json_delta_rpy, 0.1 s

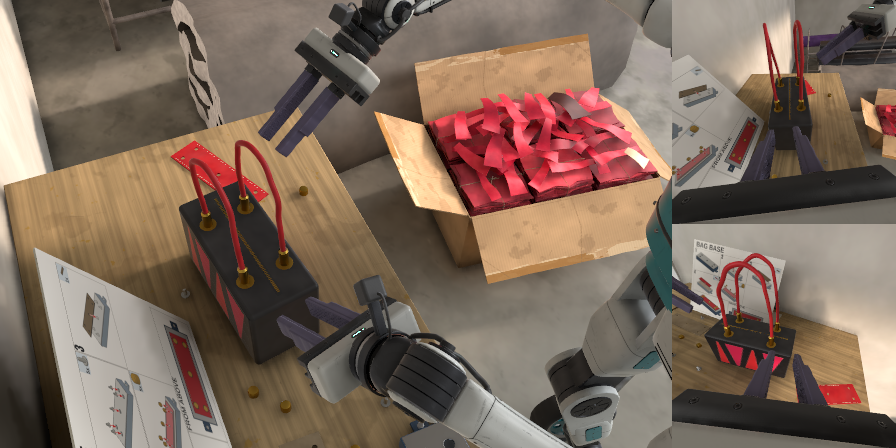R 648 -314 195, 72 40 -57, 49 -87 0, 33. L 653 -7 176, 39 -72 -57, -88 -48 1, 33. Base. Camera 695 491 959, -11 -63 -77, -99 17 0

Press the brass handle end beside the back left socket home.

{"left": {"position": {"x": 11.2, "y": -14.0, "z": 0.0}, "rotation": {"roll": 0.5, "pitch": -0.1, "yaw": 1.0}}}
